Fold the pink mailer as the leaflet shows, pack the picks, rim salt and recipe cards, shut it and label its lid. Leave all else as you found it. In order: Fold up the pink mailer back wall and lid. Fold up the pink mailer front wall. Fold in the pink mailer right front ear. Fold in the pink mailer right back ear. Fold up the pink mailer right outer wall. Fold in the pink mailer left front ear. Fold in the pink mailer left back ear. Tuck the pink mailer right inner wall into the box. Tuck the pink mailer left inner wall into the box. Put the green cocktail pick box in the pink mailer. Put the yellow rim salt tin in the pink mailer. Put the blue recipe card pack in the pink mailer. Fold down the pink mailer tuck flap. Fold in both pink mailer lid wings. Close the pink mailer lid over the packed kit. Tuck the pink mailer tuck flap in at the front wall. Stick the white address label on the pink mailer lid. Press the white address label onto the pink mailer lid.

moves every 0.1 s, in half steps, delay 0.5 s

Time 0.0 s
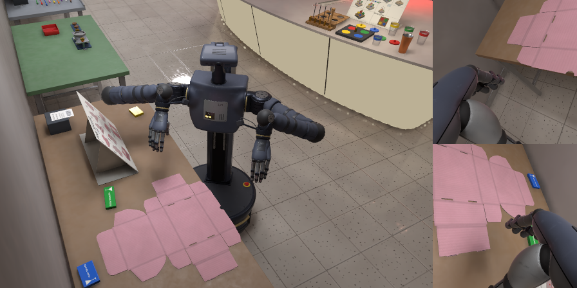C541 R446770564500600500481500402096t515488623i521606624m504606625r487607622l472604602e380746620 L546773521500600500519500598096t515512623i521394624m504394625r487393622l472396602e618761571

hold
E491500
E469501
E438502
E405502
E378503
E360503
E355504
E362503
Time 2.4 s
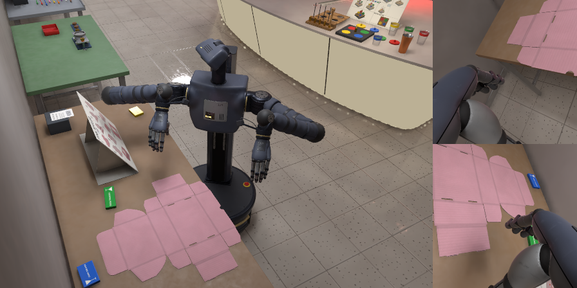C541 R446770564500600500481500402096t515488623i521606624m504606625r487607622l472604602e380746620 L546773521500600500519500598096t515512623i521394624m504394625r487393622l472396602e618761571

B500500551
B500500558
L502500501 B500500565
R502498501 B500500571
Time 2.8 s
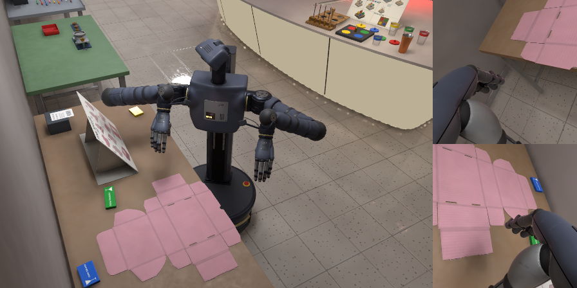C541 R451770561500600500486500401096t515488623i521606624m504606625r487607622l472604602e383746612 L552773523500600500514500599096t515512623i521394624m504394625r487393622l472396602e623761578

B500500575
R503500500 B500500578
B500500580
B500500581
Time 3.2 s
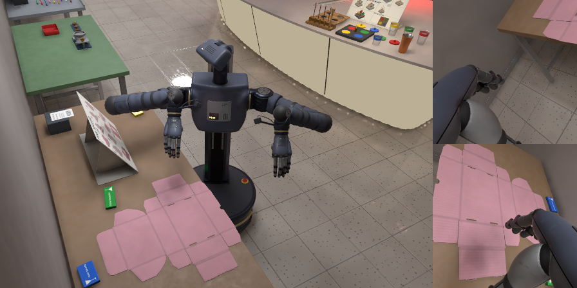C541 R468770552500600500502500400096t515488623i521606624m504606625r487607622l472604602e393746590 L574773531500600500498500600096t515512623i521394624m504394625r487393622l472396602e636761599

L500500503 B500500581
B500500580
B500500577
B500500573
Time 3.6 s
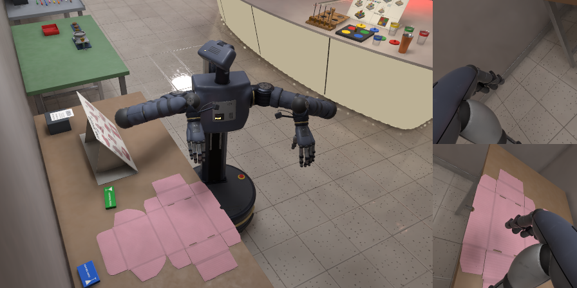C541 R494770545500600500524500403096t515488623i521606624m504606625r487607622l472604602e413746565 L602773549500600500476500597096t515512623i521394624m504394625r487393622l472396602e647761629

B500500568
B500500562
R498498501 L499498498 B500500555
B500500546
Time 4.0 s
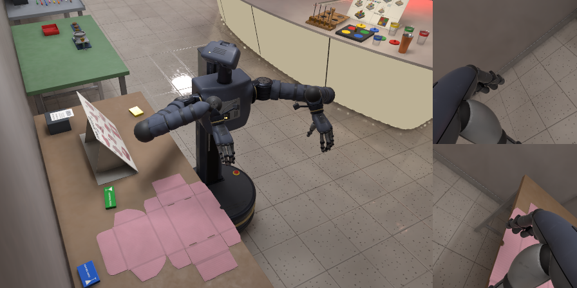C541 R523770545500600500547500412096t515488623i521606624m504606625r487607622l472604602e439746544 L627773574500600500453500588096t515512623i521394624m504394625r487393622l472396602e651761663

R497500499 B500500538
L498500499 B500500529
B500500519
R498500500 B500500509
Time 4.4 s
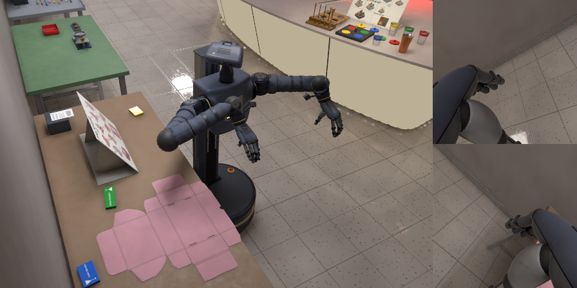C541 R545770549500600500563500423096t515488623i521606624m504606625r487607622l472604602e463746533 L642773599500600500437500577096t515512623i521394624m504394625r487393622l472396602e648761689

R496500499 L499500496 B502500502
B508500499
L500500498 B515500499
B522500500
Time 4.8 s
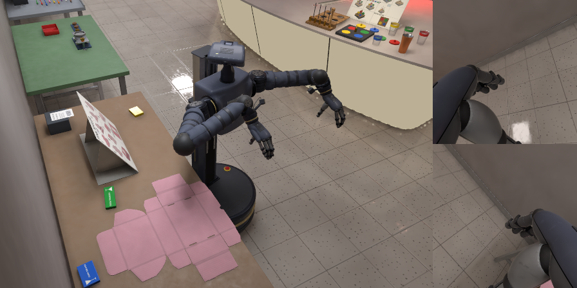C541 R557770553500600500571500430096t515488623i521606624m504606625r487607622l472604602e474746529 L647773613500600500429500570096t515512623i521394624m504394625r487393622l472396602e645761701

B529500500
B536500500
B542500500
B548500500
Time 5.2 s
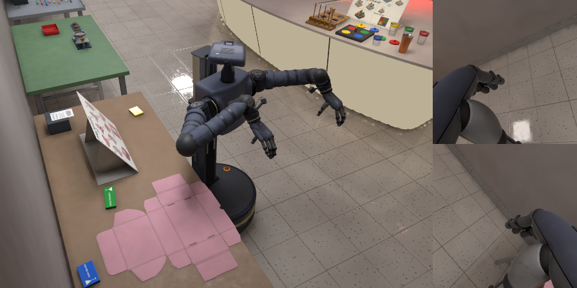C541 R559770552500600500572500430096t515488623i521606624m504606625r487607622l472604602e477746526 L649772612500600500428500570096t515512623i521394624m504394625r487393622l472396602e647761699

B554500500
B558500500
B562500500
B566500501
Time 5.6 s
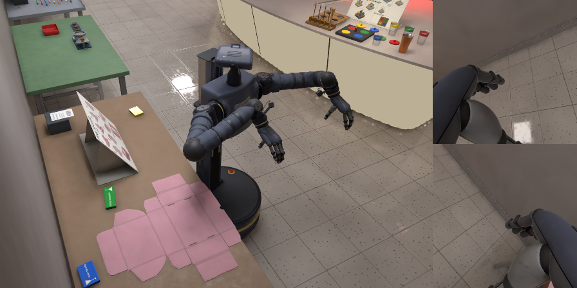C541 R568770543500600500572500430096t515488623i521606624m504606625r487607622l472604602e488746516 L659772603500600500428500570096t515512623i521394624m504394625r487393622l472396602e658761689

B569500501
B570500501
B571500500
B573500500
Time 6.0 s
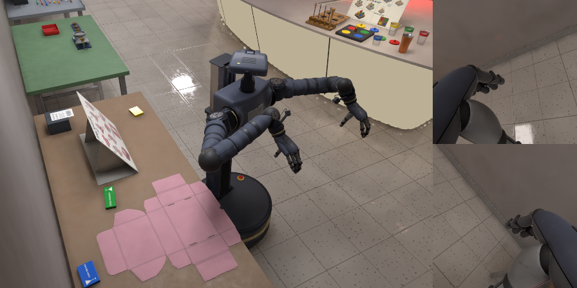C541 R586770526500600500572500430096t515488623i521606624m504606625r487607622l472604602e505746499 L676773586500600500428500570096t515512623i521394624m504394625r487393622l472396602e676761672

B573500500
B572500501
B570500501
B568500500
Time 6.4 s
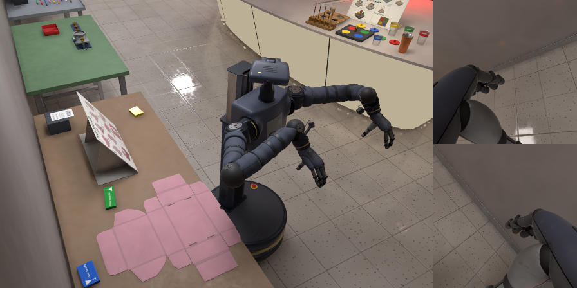C541 R605770508500600500572500431096t515488623i521606624m504606625r487607622l472604602e522746483 L695773568500600500428500569096t515512623i521394624m504394625r487393622l472396602e692761656

B565500500
B561500500
B557500500
B552500500
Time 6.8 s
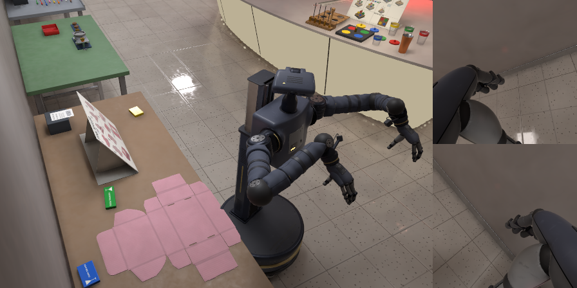C541 R628770486500600500572500431096t515488623i521606624m504606625r487607622l472604602e544746461 L718773547500600500428500569096t515512623i521394624m504394625r487393622l472396602e714761634

B547500501
B541500501
B535500500
B528500500
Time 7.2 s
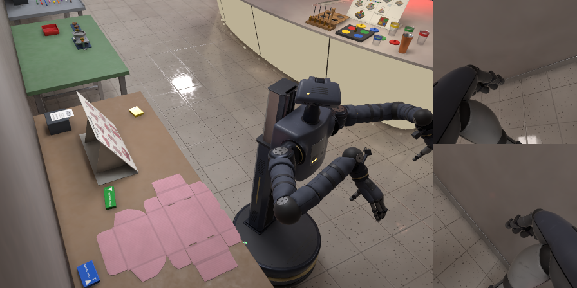C541 R650770464500600500572500431096t515488623i521606624m504606625r487607622l472604602e569746437 L740773525500600500428500569096t515512623i521394624m504394625r487393622l472396602e739761611

B521500500
B514500500
R498498502
B501500498
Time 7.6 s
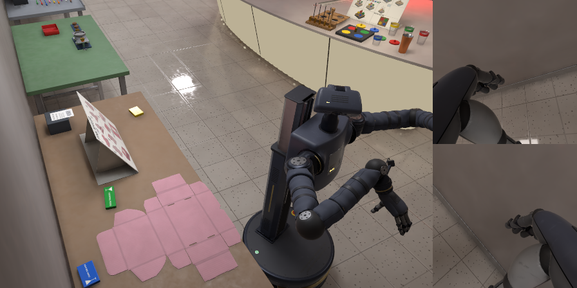C541 R665770451500600500572500431096t515488623i521606624m504606625r487607622l472604602e583746425 L754773512500600500428500569096t515512623i521394624m504394625r487393622l472396602e752761598

B500500494
B500500487
B500500481
B500500475
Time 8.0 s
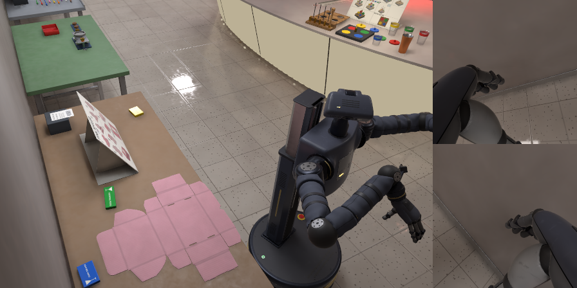C541 R671770445500600500572500431096t515488623i521606624m504606625r487607622l472604602e588746420 L760773506500600500428500569096t515512623i521394624m504394625r487393622l472396602e757761594

B500500470
R498500500 B500500465
L499500498 B500500459
R497500499 B500500454
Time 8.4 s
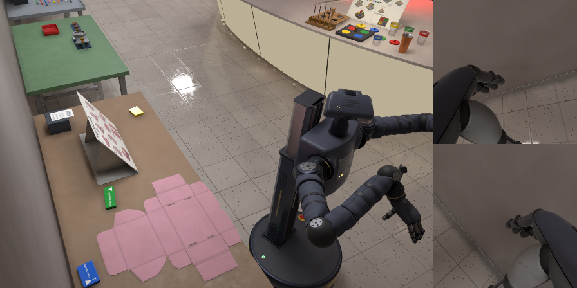C541 R668770444500600500570500429096t515488623i521606624m504606625r487607622l472604602e583746421 L759773503500600500430500571096t515512623i521394624m504394625r487393622l472396602e758761589

B500500449
B500500445
B500500440
B500500436
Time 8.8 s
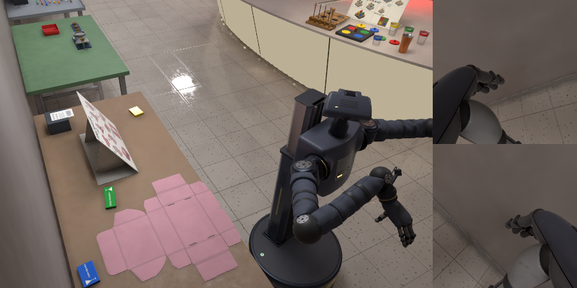C541 R657770441500600500563500423096t515488623i521606624m504606625r487607622l472604602e570746426 L754773490500600500437500577096t515512623i521394624m504394625r487393622l472396602e761761575

L497500499 B500500432
B500500429
B500500426
R498500501 L500498500 B500500423
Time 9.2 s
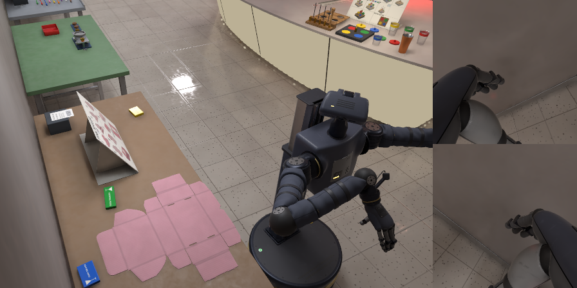C541 R639770437500600500550500414096t515488623i521606624m504606625r487607622l472604602e549746437 L742773470500600500450500586096t515512623i521394624m504394625r487393622l472396602e763761552

B500500420
B500500418
B500500416
B500500415
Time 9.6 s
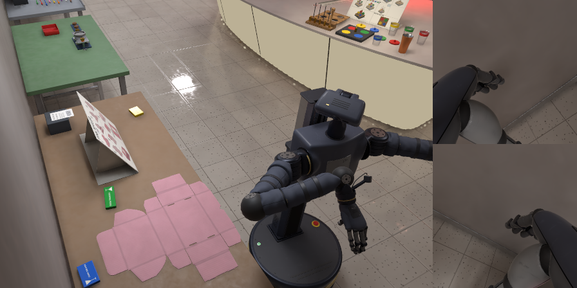C541 R614770436500600500532500405096t515488623i521606624m504606625r487607622l472604602e527746455 L722773447500600500469500595096t515512623i521394624m504394625r487393622l472396602e760761522

B500500414
B500500414
B500500413
B500500413
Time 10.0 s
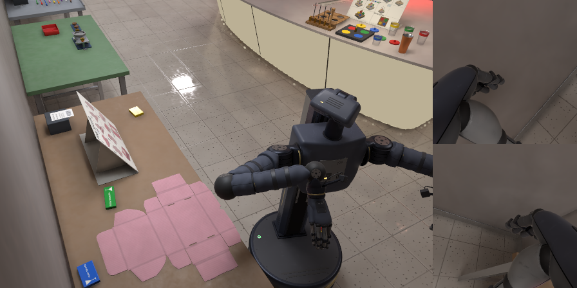C541 R586770442500600500508500400096t515488623i521606624m504606625r487607622l472604602e505746482 L694773427500600500492500600096t515512623i521394624m504394625r487393622l472396602e748761490

B500500414
B500500416
B500500418
B500500419
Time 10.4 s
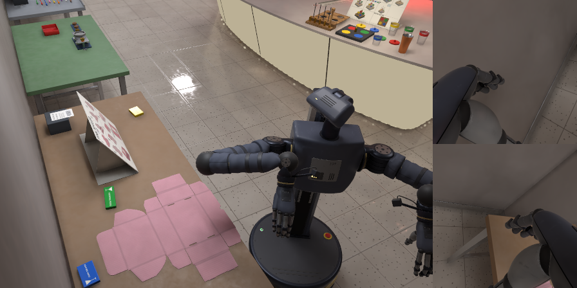C541 R559770455500600500482500402096t515488623i521606624m504606625r487607622l472604602e491746515 L659773413500600500518500598096t515512623i521394624m504394625r487393622l472396602e728761460

B500500421
B500500424
B500500428
B500500431
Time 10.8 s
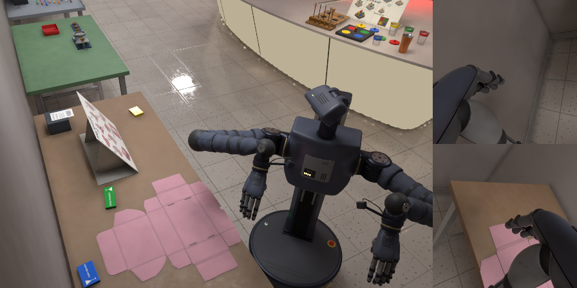C541 R536770475500600500458500409096t515488623i521606624m504606625r487607622l472604602e486746550 L622773409500600500542500591096t515512623i521394624m504394625r487393622l472396602e701761437

B500500435
B500500439
B500500443
B500500448
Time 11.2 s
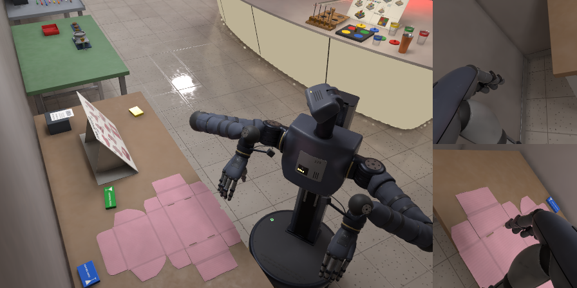C541 R521770497500600500438500422096t515488623i521606624m504606625r487607622l472604602e489746581 L589773413500600500562500578096t515512623i521394624m504394625r487393622l472396602e672761423

L502500499 B500500453
R501500497 B500500458
B500500463
B500500469
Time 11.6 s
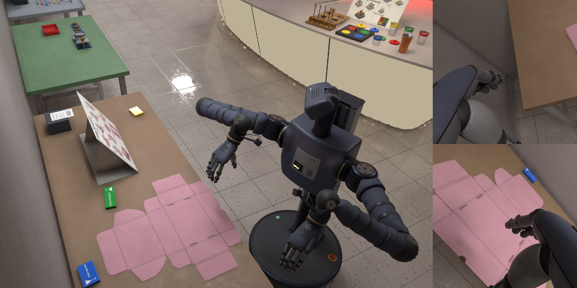C541 R512770518500600500424500435096t515488623i521606624m504606625r487607622l472604602e496746606 L563773422500600500576500565096t515512623i521394624m504394625r487393622l472396602e647761416

L502500499 B500500474
B500500480
B500500486
R501498497 L502500499 B500500492
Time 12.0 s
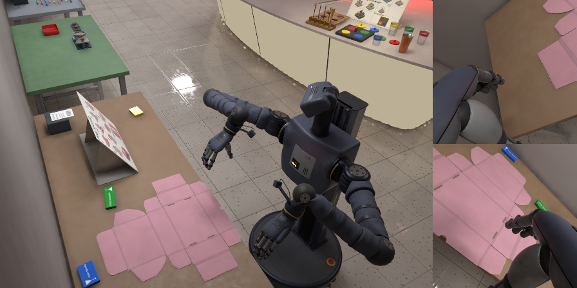C541 R508770534500600500416500446096t515488623i521606624m504606625r487607622l472604602e504746622 L545773432500600500584500554096t515512623i521394624m504394625r487393622l472396602e629761414

hold
hold
hold
R500494500 L500494500
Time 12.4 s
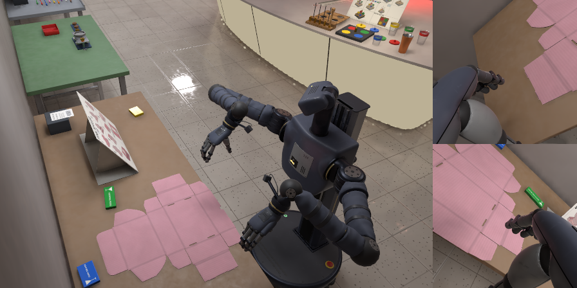C541 R507770542500600500412500453096t515488623i521606624m504606625r487607622l472604602e509746629 L537773438500600500588500547096t515512623i521394624m504394625r487393622l472396602e621761414

R500480500e500482500 L500480500e500482500
R500464500e500466500 L500464500e498464501
R501452502e500456500 L501450502e498456501
R501450502e499456498 L501450502e496456500
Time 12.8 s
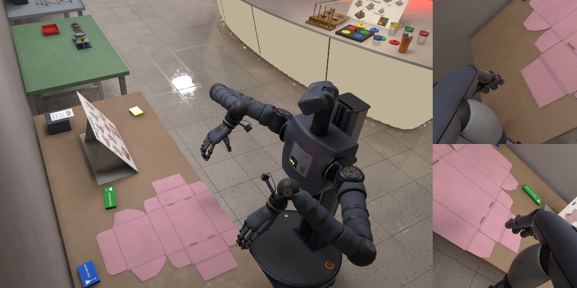C541 R507770543500600500411500454096t515488623i521606624m504606625r487607622l472604602e509746630 L536773439500600500589500546096t515512623i521394624m504394625r487393622l472396602e620761414

R500456500e500456500 L500456500e500456500
R499462498e500458500 L499462498e502458499
R500458500e500458500 L500458500e500458500
R500460500e500460500 L500460500e500460500
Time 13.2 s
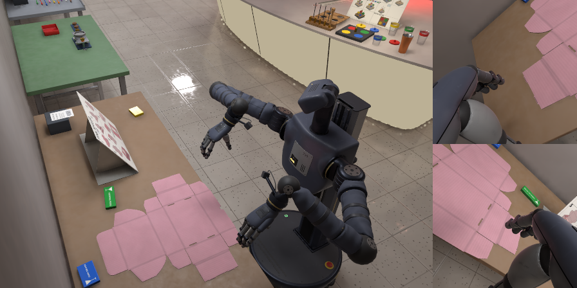C541 R507764543500600500412500453096t515488623i521606624m504606625r487607622l472604602e509740629 L536767439500600500589500547096t515512623i521394624m504394625r487393622l472396602e620755414

R501474502e500466504 L500474500e504466500
L500490500
hold
hold
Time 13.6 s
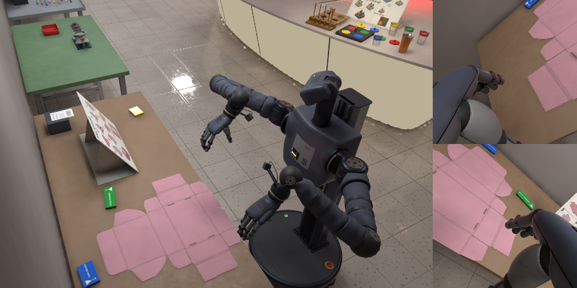C541 R507755543500600500412500453096t515488623i521606624m504606625r487607622l472604602e509730629 L536757439500600500589500547096t515512623i521394624m504394625r487393622l472396602e619745414

hold
hold
E503500
E521503
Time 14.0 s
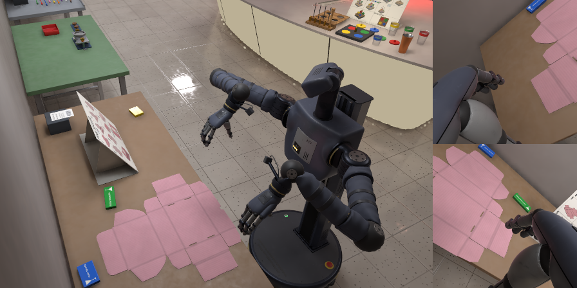C541 R507750543500600500412500453096t515488623i521606624m504606625r487607622l472604602e509726630 L536752439500600500589500547096t515512623i521394624m504394625r487393622l472396602e620741414

E551507
E586512
E615517
E633520
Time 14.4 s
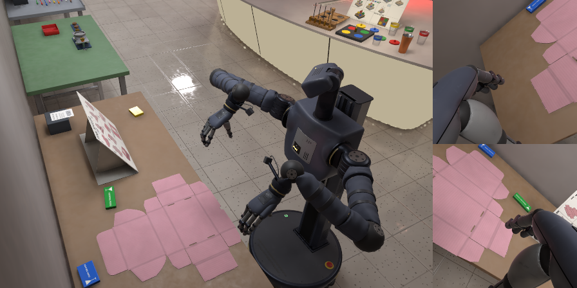C541 R507750543500600500412500453096t515488623i521606624m504606625r487607622l472604602e509726630 L536753439500600500589500547096t515512623i521394624m504394625r487393622l472396602e620741414

E638521
E628519
E604515
E570510
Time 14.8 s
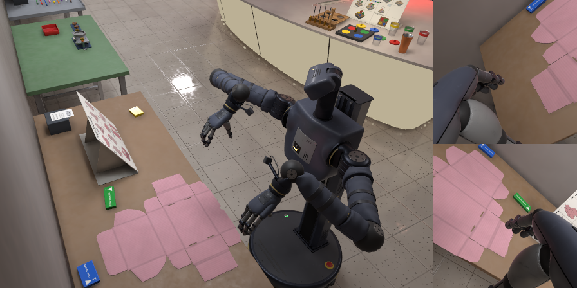C541 R507750543500600500412500453096t515488623i521606624m504606625r487607622l472604602e509726630 L536753439500600500589500547096t515512623i521394624m504394625r487393622l472396602e620741414

hold
hold
hold
hold
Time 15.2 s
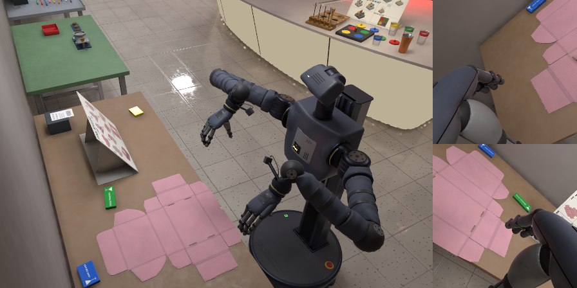C541 R507750543500600500412500453096t515488623i521606624m504606625r487607622l472604602e509726630 L536753439500600500589500547096t515512623i521394624m504394625r487393622l472396602e620741414

hold
hold
hold
Re495512493
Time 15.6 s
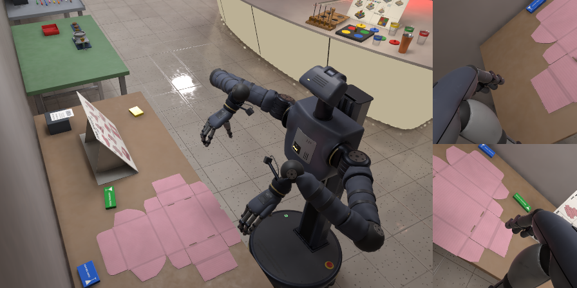C541 R507750543500600500412500453096t515488623i521606624m504606625r487607622l472604602e509726630 L536753439500600500589500547096t515512623i521394624m504394625r487393622l472396602e620741414

Re488528485
Re483540476
Re482544473
R500500500e482548469
Re483550467
Re485548463
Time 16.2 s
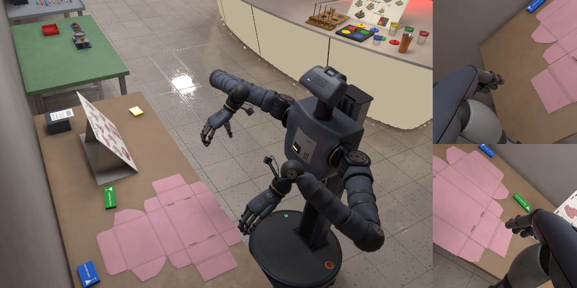C541 R507750543500600500411500453096t515488623i521606624m504606625r487607622l472604602e508729628 L536753439500600500589500547096t515512623i521394624m504394625r487393622l472396602e620741414

Re488540467
hold
hold
hold
